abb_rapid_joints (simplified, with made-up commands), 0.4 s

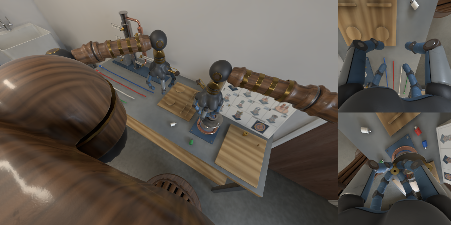R joints 11 87 -93 106 87 -88 170, 529 136 1025, -1 0 -100, 27 -96 0, 23, tips 0 -20 179, 21 0 178, 0 22 178, -21 0 178. L joints 82 84 -89 122 86 -94 89, 534 449 1048, 0 0 -100, -64 -76 0, 84, tips 0 52 179, 52 0 179, 0 -52 179, -52 0 179. Torso joints 374. Camera 94 49 1607, 45 35 -82, 61 -79 0
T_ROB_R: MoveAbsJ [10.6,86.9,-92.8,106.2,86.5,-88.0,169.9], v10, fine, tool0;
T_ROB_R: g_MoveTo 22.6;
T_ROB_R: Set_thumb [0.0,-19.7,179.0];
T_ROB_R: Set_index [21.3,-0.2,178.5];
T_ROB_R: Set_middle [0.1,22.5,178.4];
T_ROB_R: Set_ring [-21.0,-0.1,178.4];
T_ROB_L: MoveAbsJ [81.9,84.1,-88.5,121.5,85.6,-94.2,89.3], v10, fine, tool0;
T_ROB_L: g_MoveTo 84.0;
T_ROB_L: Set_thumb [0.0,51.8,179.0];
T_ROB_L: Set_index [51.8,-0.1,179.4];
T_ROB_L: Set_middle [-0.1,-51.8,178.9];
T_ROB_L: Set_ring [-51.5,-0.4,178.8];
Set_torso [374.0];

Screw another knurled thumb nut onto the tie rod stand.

T_ROB_R: MoveAbsJ [10.5,87.3,-93.1,106.1,86.9,-87.8,148.2], v10, fine, tool0;
T_ROB_R: g_MoveTo 27.6;
T_ROB_R: Set_thumb [0.0,-22.4,179.1];
T_ROB_R: Set_index [24.0,-0.3,178.5];
T_ROB_R: Set_middle [-0.1,25.5,178.3];
T_ROB_R: Set_ring [-24.3,-0.1,178.4];
T_ROB_L: MoveAbsJ [81.9,83.9,-88.8,121.5,85.4,-94.0,89.2], v10, fine, tool0;
T_ROB_L: g_MoveTo 84.3;
T_ROB_L: Set_index [51.9,-0.2,179.4];
T_ROB_L: Set_middle [-0.1,-52.4,178.7];
T_ROB_L: Set_ring [-51.6,-0.4,178.8];
Set_torso [376.2];
